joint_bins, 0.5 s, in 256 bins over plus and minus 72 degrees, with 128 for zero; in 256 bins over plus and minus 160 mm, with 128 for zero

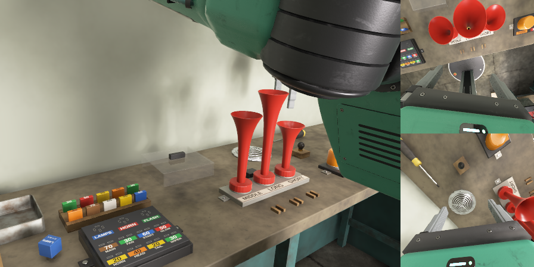R joints 82 54 -81 98 -95 93 -23, 606 -320 201, 1 0 -100, -92 38 -1, 93. L joints 104 5 -83 113 -75 93 -93, 364 -92 335, 1 0 -100, -37 -93 -1, 110. Torso joints 687. Base. Camera -103 508 412, 78 -55 -30, -56 -83 4

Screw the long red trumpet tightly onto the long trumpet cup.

done
